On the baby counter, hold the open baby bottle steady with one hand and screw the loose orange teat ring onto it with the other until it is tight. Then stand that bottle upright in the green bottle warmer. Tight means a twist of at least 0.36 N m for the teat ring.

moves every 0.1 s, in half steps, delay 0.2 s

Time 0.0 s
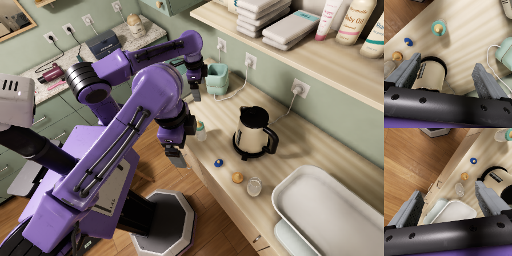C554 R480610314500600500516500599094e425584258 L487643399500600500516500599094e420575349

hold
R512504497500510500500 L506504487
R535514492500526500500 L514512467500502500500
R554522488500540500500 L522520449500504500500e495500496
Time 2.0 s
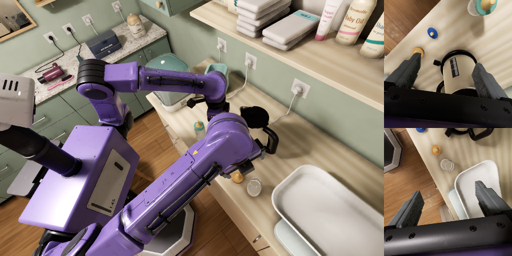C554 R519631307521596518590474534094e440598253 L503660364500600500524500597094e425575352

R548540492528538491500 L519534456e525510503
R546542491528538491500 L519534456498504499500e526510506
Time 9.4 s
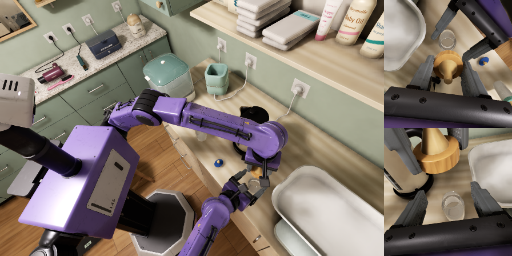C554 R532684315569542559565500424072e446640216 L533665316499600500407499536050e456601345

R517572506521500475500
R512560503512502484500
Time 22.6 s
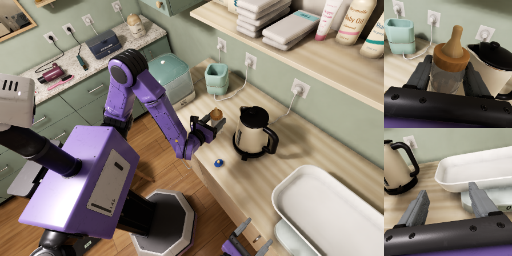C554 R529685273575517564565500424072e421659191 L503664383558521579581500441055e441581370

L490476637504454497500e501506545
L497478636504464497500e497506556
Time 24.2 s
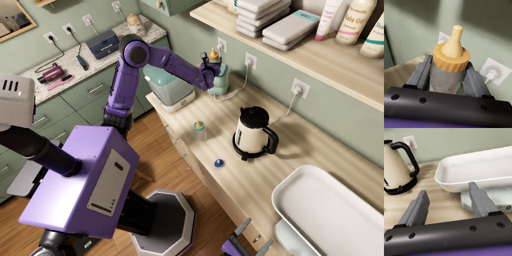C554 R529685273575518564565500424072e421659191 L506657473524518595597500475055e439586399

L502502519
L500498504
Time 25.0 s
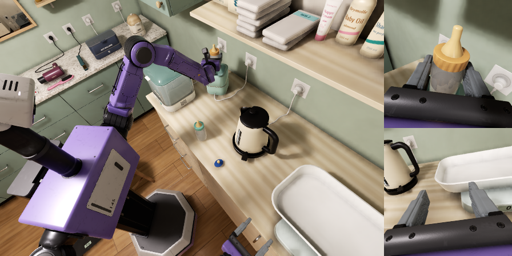C554 R529685274575517564565500424072e421659191 L508659483525518595597500475055e441590404

L498572499e532542517
L498564499e529540514
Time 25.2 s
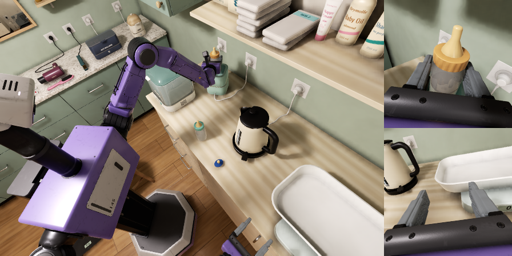C554 R529685274575517564565500424072e421659191 L508664483525518595597500475055e444593404

L498550499500500500500e522532510
L498538499
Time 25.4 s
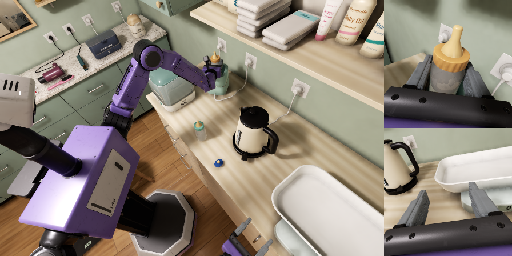C554 R529685274575518564565500424072e421659191 L508671483524518595597500475055e447596406

L498528499
L500520500
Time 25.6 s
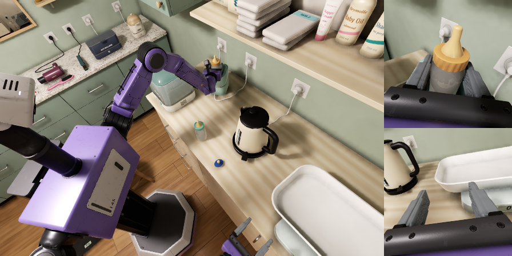C554 R529685274575518564565500424072e421659191 L508676483524518595597500475055e449600407

L501510498
hold
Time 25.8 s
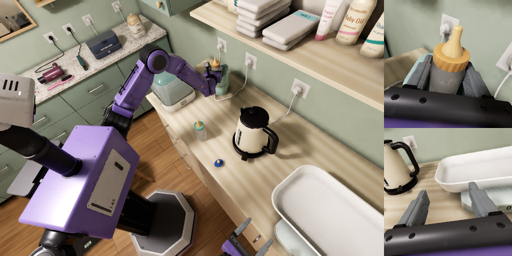C554 R529685274575518564565500424072e421659191 L507679483524518595597500475055e450601407

hold
hold
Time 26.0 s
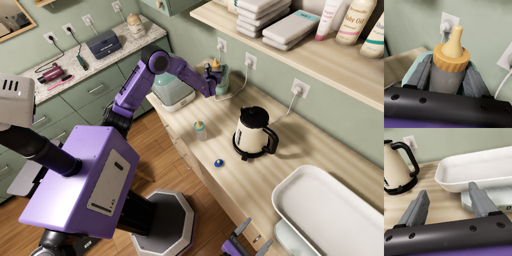C554 R529685274575517564565500424072e421659191 L508680483524517595597500475055e451602407

L500500500500500500500
hold
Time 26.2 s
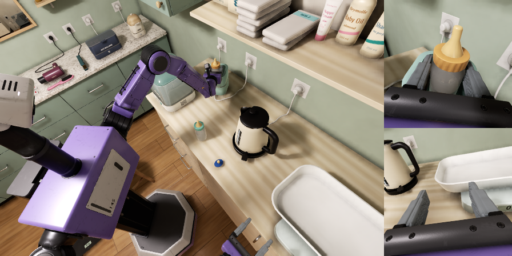C554 R529685273575517564565500424072e421659191 L508680483525517595597500475055e451602407

hold
hold
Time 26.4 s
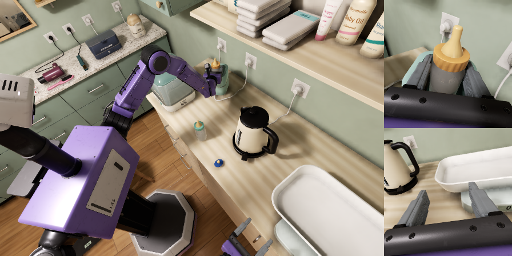C554 R529685273575517564565500424072e421659191 L508680483525517595597500475055e451602407

hold
hold
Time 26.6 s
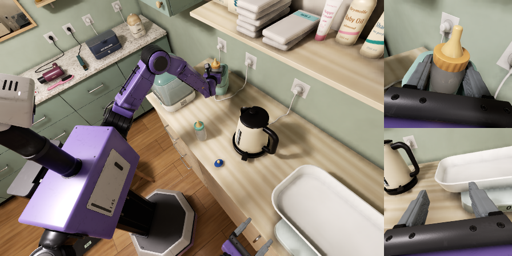C554 R529685274575517564565500424072e421659191 L508680483525517595597500475055e451602407

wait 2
L500500500500500500515
hold
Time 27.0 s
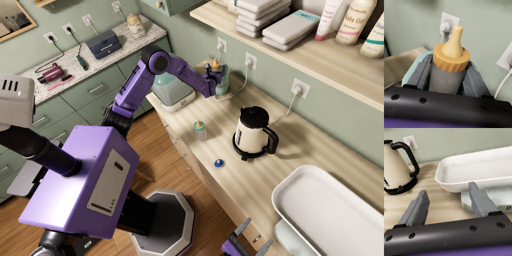C554 R529685273575517564565500424072e421659191 L508680483525517595597500475055e451602407

hold
hold
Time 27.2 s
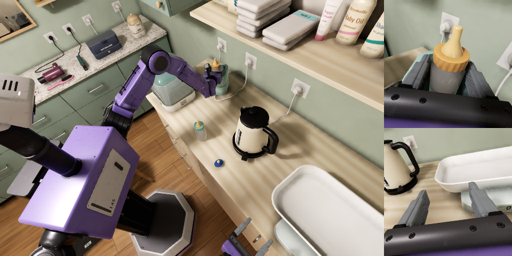C554 R529685273575517564565500424072e421659191 L508680483525517595597500475070e451602407

hold
L495494487
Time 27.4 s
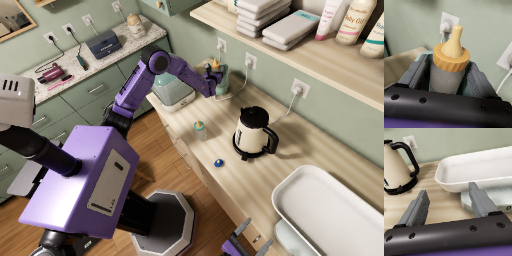C554 R529685273575517564565500424072e421659191 L508680483525517595597500475070e451602407

L491488467
L486474442
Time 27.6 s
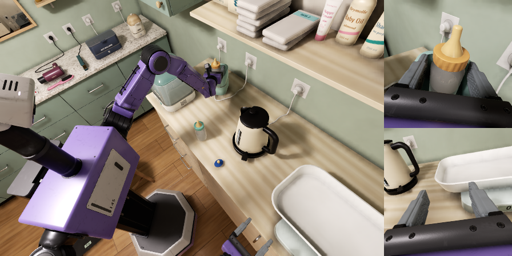C554 R529685273575517564565500424072e421659191 L508680483525517595597500475070e451602407

L481462424e482452465
L477448414e472442458
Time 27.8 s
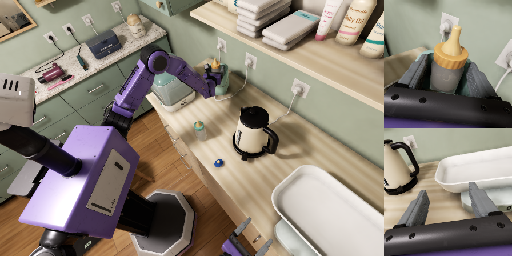C554 R529685274575518564565500424072e421659191 L507679480525517595597500475070e451601406

L475436408e463436451
L475430408e458434444
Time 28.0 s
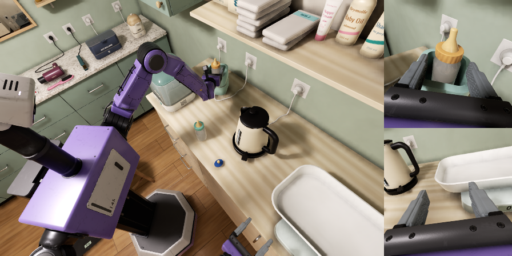C554 R529685274575518564565500424072e421659191 L506677475525517595597500475070e450597403

L475426408e452436444
L479428414e448442446
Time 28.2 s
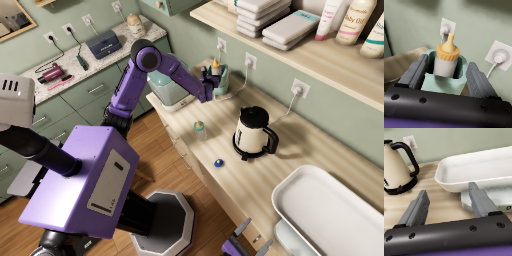C554 R529685274575517564565500424072e421659191 L503670465525517595597500475070e447592399

L481430424e447450453
L486448447
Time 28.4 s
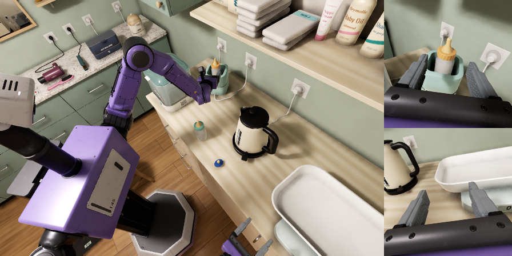C554 R529685274575517564565500424072e421659191 L501664457525517595597500475070e443586394

L491470472
hold
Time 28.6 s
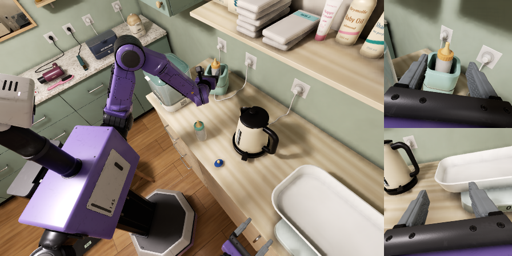C554 R529685273575517564565500424072e421659191 L499658450525517595597500475070e438582390

hold
hold
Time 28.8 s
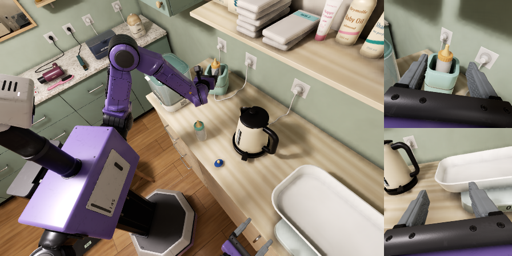C554 R529685273575517564565500424072e421659191 L499655448525517595597500475070e435579388

hold
hold
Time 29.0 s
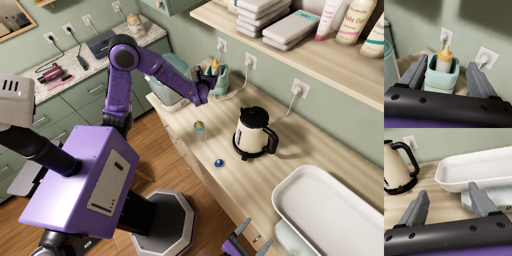C554 R529685274575518564565500424072e421659191 L499656448525517595597500475070e435579387

hold
hold
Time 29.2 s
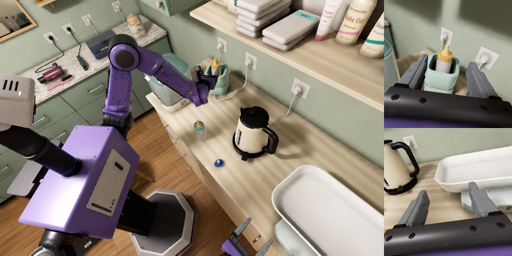C554 R529685274575517564565500424072e421659191 L499656448525517595597500475070e435579387

L500500500
hold
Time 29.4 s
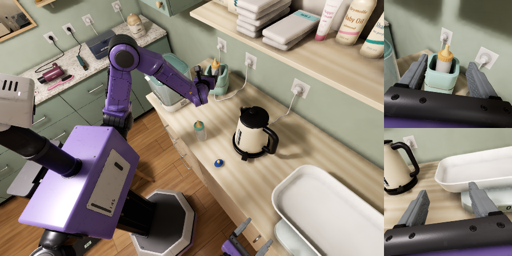C554 R529685273575517564565500424072e421659191 L499655448525517595597500475070e435579387

hold
hold
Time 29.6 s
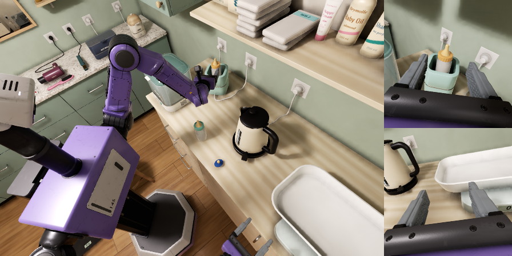C554 R529685274575517564565500424072e421659191 L499656448525517595597500475070e435579387

hold
hold
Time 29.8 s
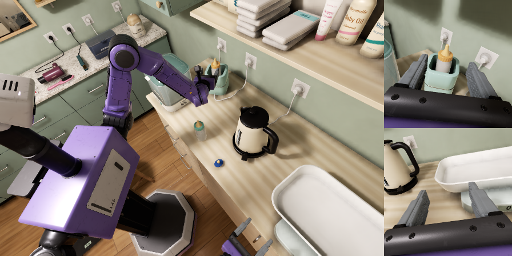C554 R529685273575517564565500424072e421659191 L499655448525517595597500475070e435579387

hold
hold
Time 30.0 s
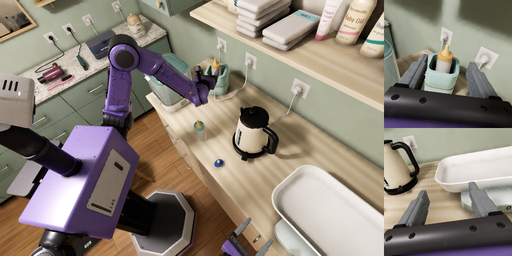C554 R529685273575517564565500424072e421659191 L499655448525517595597500475070e435579387

done
